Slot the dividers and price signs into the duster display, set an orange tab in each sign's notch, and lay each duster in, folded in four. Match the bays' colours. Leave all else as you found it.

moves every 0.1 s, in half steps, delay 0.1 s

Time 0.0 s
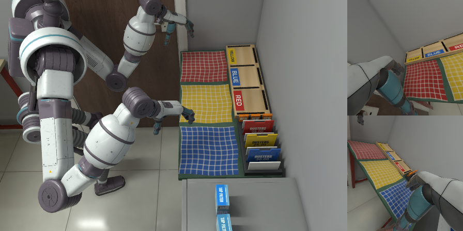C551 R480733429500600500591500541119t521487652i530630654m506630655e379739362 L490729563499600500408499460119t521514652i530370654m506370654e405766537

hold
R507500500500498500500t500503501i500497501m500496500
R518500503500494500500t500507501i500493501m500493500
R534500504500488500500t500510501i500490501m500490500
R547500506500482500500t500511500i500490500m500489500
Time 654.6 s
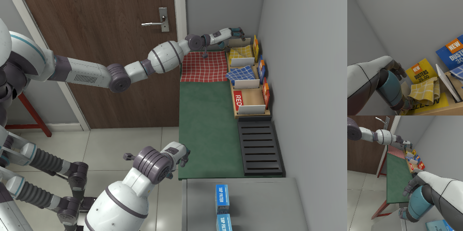C551 R482732379500600499553501585040t521528653i530588655m506588654e397718282 L567758582569569521434572480069t522487653i530397655m506397654e409751521

hold
hold
hold
L499500502
L496500502
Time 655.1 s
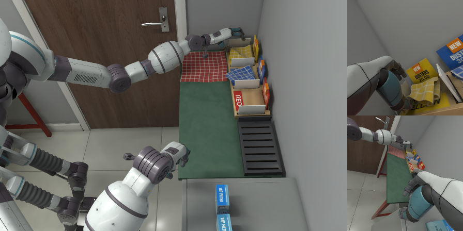C551 R482732379500600499553501585040t521528653i530588655m506588654e397718282 L567758582569569521434572480069t522487653i530397655m506397654e410751520

L493500503
L490500503
L489500505
L489500505
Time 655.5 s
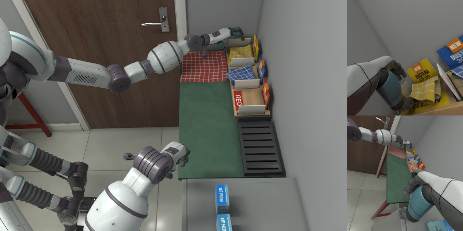C551 R482732379500600499553501585040t521528653i530588655m506588654e397718282 L566758582569569521434572480069t522487653i530397655m506397654e408752521

L489500505
L488500504500498500500
L489500502
L490500500
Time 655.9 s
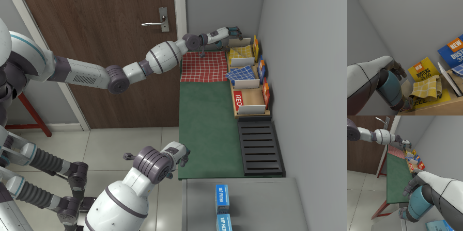C551 R482731379500600499553501585040t521528653i530588655m506588654e397718282 L563758584569569522434572479069t522487653i530397655m506397654e407754520

L489498502499500502500
L488498499
L488496499
L490496497
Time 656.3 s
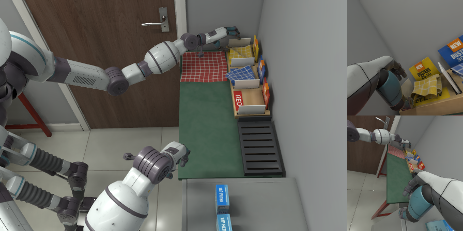C551 R482731379500600499553501585040t521528653i530588655m506588654e397718282 L561758584568570521433571479069t522487653i530397655m506397654e405756520

L491496496500502503500
L491498496
L490496497
L491498496499500502500
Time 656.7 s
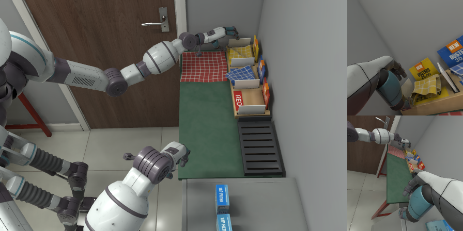C551 R482732379500600499553501585040t521528653i530588655m506588654e397718282 L559757583568571521432571479069t522487653i530397655m506397654e404757520

L491496496499500502500
L491494496
L491496496499502502500
L492494497
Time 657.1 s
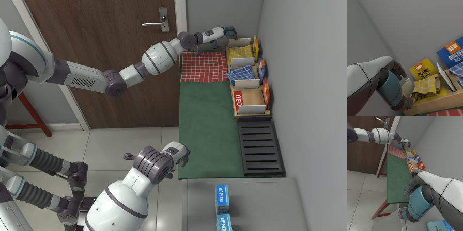C551 R482732379500600499553501585040t521528653i530588655m506588654e397718282 L557756582567571521432570479069t522487653i530397655m506397654e402759518

L494496498
L495500497e503504490
Le504502491
hold
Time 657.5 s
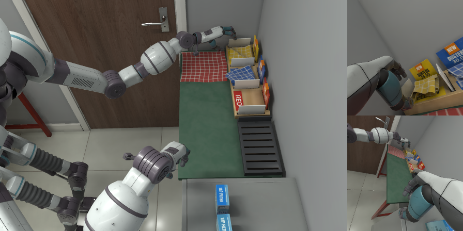C551 R482731379500600499553501585040t521528653i530588655m506588654e397718282 L555755581567572520431570479069t522487653i530397655m506397654e402760518

hold
hold
hold
L496498495499500504500t500501500
L491498489499502509500t500505500i500496500m500496500
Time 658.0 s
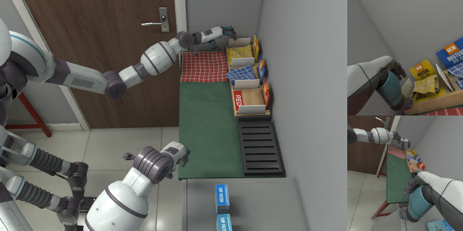C551 R482732379500600499553501585040t521528653i530588655m506588654e397718282 L555755581566572520431569479069t522487653i530397655m506397654e402760517

L484496481499504512500t500508500i500492500m500492500
L479498475497506515500t500510500i500490500m500490500
L473496469494508518500t500511500i500489500m500489500
L471494465495510521500t500511500i500489500m500489500
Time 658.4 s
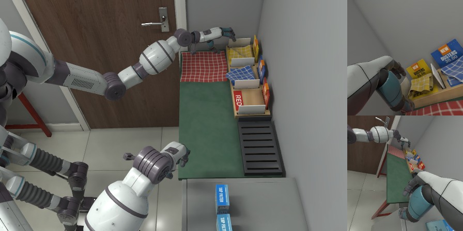C551 R482732379500600499553501585040t521528653i530588655m506588654e397718282 L551755577560578516424562481087t522495653i530388655m506388654e401761516

L471494462495510524500t500511500i500489500m500489500
L471494462495510524500t500511499i500490499m500489500
L471496462495510521500t500509499i500492499m500491500
L469500464495510521500m500494500
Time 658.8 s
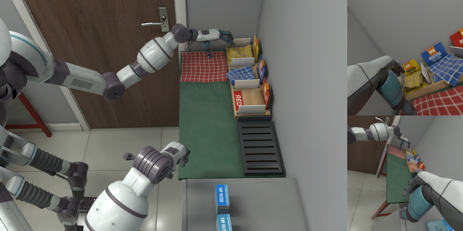C551 R482732379500600499553501585040t521528653i530588655m506588654e397718282 L544754568548587510414549485115t521510652i530374654m506374654e400761517

L471504465495508521500
L472508463495508521500
L472512463498508520500
L472516463499508519500
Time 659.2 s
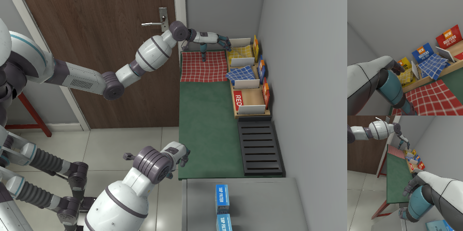C551 R482732379500600499553501585040t521528653i530588655m506588654e397718282 L537756560535594505407535489119t521514652i530370654m506370654e399761518

L474516464497508518500
L474516464497508518500
L474516464499508519500
L472518463499508519500
